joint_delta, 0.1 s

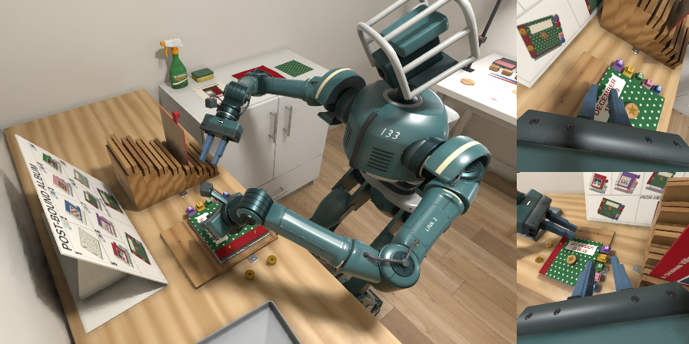R joints 63 64 -48 120 -107 58 18, 516 -198 144, 67 47 -58, 58 -82 0, 28. L joints 79 19 -66 75 -95 64 -13, 598 -36 90, 28 -63 -73, -90 -44 3, 20. Torso joints 256. Base. Camera 774 486 749, -39 -63 -67, -86 51 2

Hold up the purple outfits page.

L468485522487510436438500
